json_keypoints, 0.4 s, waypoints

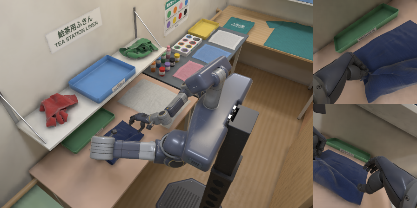R 468 -11 88, 35 23 -91, 94 -8 34, 51, tips 15 14 125, 21 80 125, 4 79 125, -13 80 122, -28 82 110. L 529 208 26, -22 -15 -96, -97 9 21, 0, tips 12 -45 124, 19 -52 126, 3 -49 126, -13 -48 122, -28 -50 110. Base. Camera -138 729 1279, 36 -59 -72, -85 -52 0
{"right": {"points": [425.4, -39.4, 196.7, 434.5, -8.6, 75.8, 500.7, -14.3, 100.0], "thumb": [15.0, 13.8, 124.6], "index": [20.9, 79.6, 125.0], "middle": [4.0, 79.3, 125.1], "ring": [-12.9, 79.7, 121.8], "little": [-27.5, 81.5, 109.7]}, "left": {"points": [555.3, 227.1, 141.1, 519.1, 209.4, 27.6, 538.6, 207.6, 23.5], "thumb": [11.7, -45.5, 124.4], "index": [18.9, -51.6, 125.9], "middle": [2.9, -49.4, 126.3], "ring": [-12.7, -47.7, 121.7], "little": [-27.7, -49.9, 109.6]}, "base": [0.0, 0.0, 0.000]}

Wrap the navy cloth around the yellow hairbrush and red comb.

{"right": {"points": [425.3, -39.2, 196.8, 434.5, -8.4, 75.9, 500.6, -14.1, 100.1], "thumb": [15.2, 14.1, 124.6], "ring": [-12.8, 79.9, 121.8], "little": [-27.5, 81.7, 109.6]}, "left": {"points": [561.3, 227.5, 142.6, 511.1, 210.9, 32.1, 558.7, 206.7, 21.9], "thumb": [15.2, -24.3, 124.1], "index": [21.1, -68.7, 125.3], "middle": [4.3, -68.1, 124.7], "ring": [-12.2, -65.0, 121.5], "little": [-28.0, -67.6, 109.5]}}
